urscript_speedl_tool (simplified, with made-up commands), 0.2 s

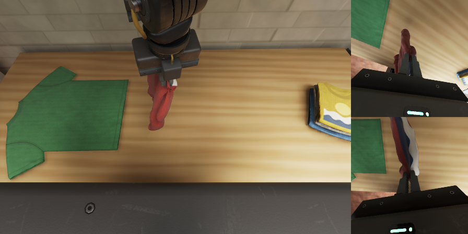R -21 294 269, -6 97 23, 97 0 25, 7. L -56 296 402, 2 99 -10, 97 0 25, 6. Base. Head 0 60. Camera 577, 0 87 50, 100 0 0

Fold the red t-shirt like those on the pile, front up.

right: speedl(in_tool([0.006, 0.050, -0.001, 0.12, 0.00, -0.47]), a=5)
right: rq_move(241)
left: speedl(in_tool([0.004, -0.017, -0.002, -0.05, 0.00, -0.47]), a=5)
left: rq_move(244)
set_base([0.000, 0.000, 0.00])
set_head([0.00, 0.00])
